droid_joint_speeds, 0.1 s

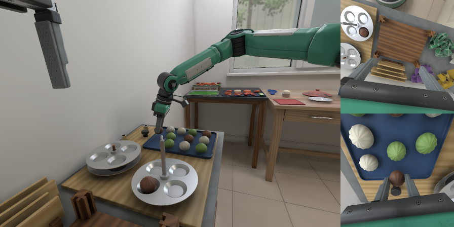R joints 103 46 -123 90 -90 55 -139, 689 -314 886, 25 2 -97, -8 100 1, 36. L joints 113 36 -97 85 -72 99 -131, 639 204 1152, 0 0 -100, 0 100 0, 110. Torso joints 612. Base. Camera 449 302 1164, 27 -91 -31, -96 -27 -5

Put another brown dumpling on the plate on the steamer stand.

[0.16, 0.01, 0.04, 0.22, -0.01, 0.16, 0.18, 0.67, 0.00, 0.00, 0.00, 0.00, 0.00, 0.00, 0.00, 0.00, -0.001, 0.000, 0.000, 0.00]
